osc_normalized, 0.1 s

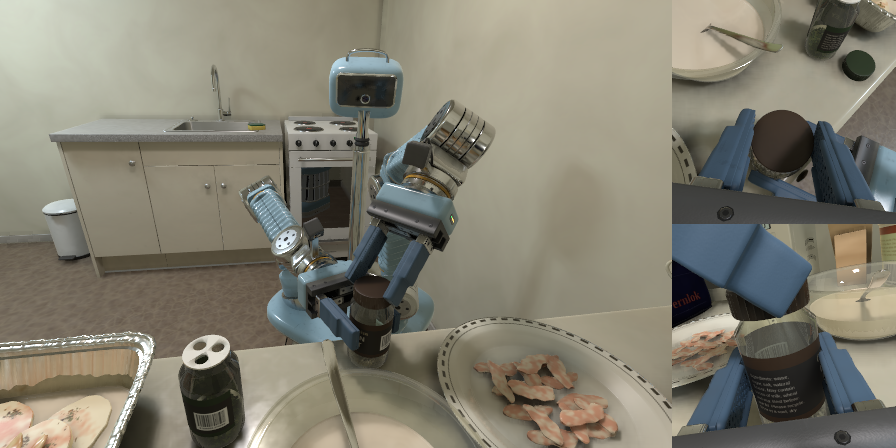R 527 356 959, 41 91 1, 91 -41 0, 52. L 525 354 1023, 71 -10 -70, -14 -99 -1, 47. Camera 834 505 1251, -75 -51 -41, -57 82 3

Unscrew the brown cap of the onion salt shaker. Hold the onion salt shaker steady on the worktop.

[0.001, 0.002, -0.002, 0.000, 0.000, 0.000, 0.09, -0.005, 0.001, 0.000, -0.001, 0.000, 0.183, 0.21]
